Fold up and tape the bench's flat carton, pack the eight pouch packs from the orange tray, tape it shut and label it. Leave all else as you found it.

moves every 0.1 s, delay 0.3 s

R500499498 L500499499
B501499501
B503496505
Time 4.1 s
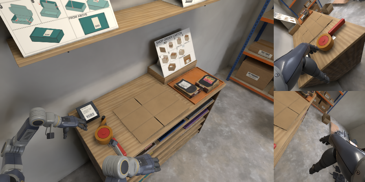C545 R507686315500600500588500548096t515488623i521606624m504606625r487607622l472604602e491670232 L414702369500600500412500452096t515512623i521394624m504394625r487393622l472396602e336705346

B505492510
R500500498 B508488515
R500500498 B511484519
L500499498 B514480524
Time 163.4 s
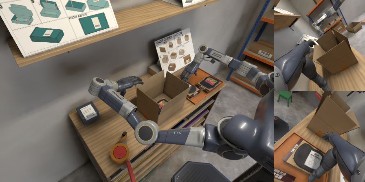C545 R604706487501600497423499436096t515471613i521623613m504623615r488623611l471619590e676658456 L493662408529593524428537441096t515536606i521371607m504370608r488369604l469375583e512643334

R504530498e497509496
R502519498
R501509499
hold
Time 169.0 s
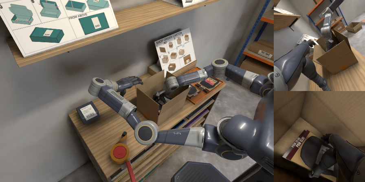C545 R543721438518596479439528574096t515480619i521613620m504612622r488611619l472606601e626647447 L493663408529593524428537441096t515536606i521371607m504370608r488369604l469375583e512643334

hold
Rt498505502i500496502m500498501r500496501
R501500500t501500500i500500501m500500501r500500501
Rt500499499i500501499m500502499r500502499l500501499
R501499499t500498498i500502498m500503497r500502498l500503498
R501494499t502496498i500503497m500504497r500503497l500505497
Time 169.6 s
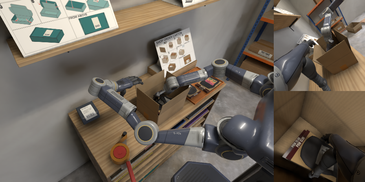C545 R544721438518596479439528574096t515479619i521614620m504613622r488612619l472606601e627647447 L493663408529593524428537441096t515536606i521371607m504370608r488369604l469375583e512643334

R501487500t503493495i500508494m500508494r500510493l500511491
R501474500t497494496i500506496m500507495r500509494l500508493
R501459501r500506495e502479504
R500441501t499499499r500502498l499504496e502471504
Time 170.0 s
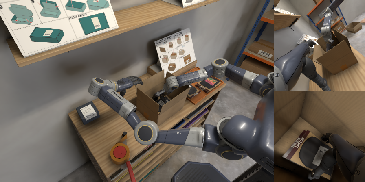C545 R543718438519596479439528574096t517474616i521619616m504618618r488617615l472612597e626646448 L493663408529593524428537441096t515536606i521371607m504370608r488369604l469375583e512643334

R500428501e499465502
R499423501e499463499
R501425502e499465497
R508434507500500501500e506469500
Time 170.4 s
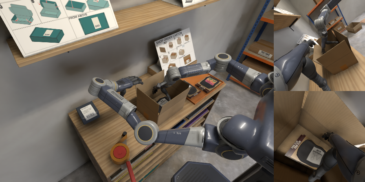C545 R543699439518596479439528575096t514471613i521623614m504623615r488623611l472616593e627638449 L493662408529593524428537441096t515536606i521371607m504370608r488369604l469375583e512643334

R517447516501500502500e516475505
R534468531502501503500e535486515
R549487543502503505500e553497522
R557498549503503506500e566506522
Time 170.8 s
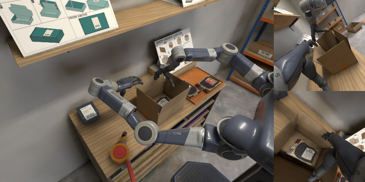C545 R546666442517597480439526575096t515471613i521623614m504623615r488623611l472618592e631620450 L493663407529593524428538441096t515536606i521371607m504370608r488369604l469375583e512643334

R559502550503503506500e569511516
R559503550503503506500e568513509
R559505548503503506500e565515502
R561510542504503505500e563516495
